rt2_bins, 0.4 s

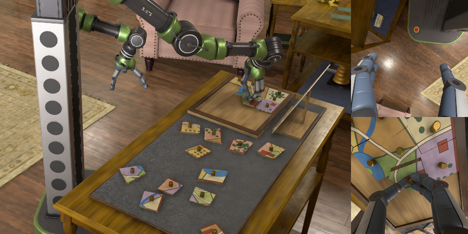R 634 17 846, 0 0 -100, 66 -75 0, 4, tips 0 -11 145, 12 10 146, -12 10 146. L 128 221 738, 16 0 -99, -99 0 -16, 126, tips 0 75 145, 12 -74 147, -12 -74 147. Base. Camera 345 -1796 1826, 0 85 -52, 100 4 6

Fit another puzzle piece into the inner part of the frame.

0 131 131 123 128 128 128 251 128 128 128 128 128 128 128 128 128 128 128 128 128 128 128 0 128 128 128 128 128 128 128 128 128 128 128 128
